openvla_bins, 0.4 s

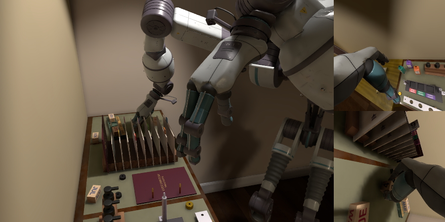R -155 71 1311, -44 69 58, -48 37 -80, 21, tips 21 28 153, 22 85 155, 8 54 92. L 76 38 438, 0 91 42, 63 -33 71, 119, tips 21 14 152, 30 -130 154, 6 -130 154. Base. Camera 650, 0 -91 -42

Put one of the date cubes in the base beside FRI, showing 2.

128 117 123 125 136 126 10 129 132 127 129 125 127 128 128 126 128 128 128 128 128 128 255 128 128 128 128 128 128 128 128 128 128 128 128
